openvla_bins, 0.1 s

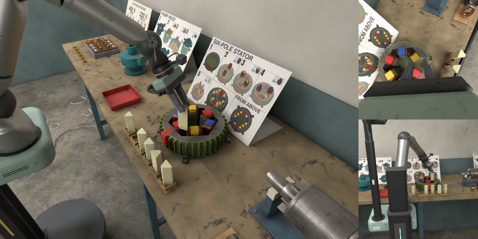R 15 -44 807, 47 82 33, -48 55 -68, 25. Camera 656, -3 -79 -62

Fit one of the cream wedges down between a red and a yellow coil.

128 131 131 129 128 128 0
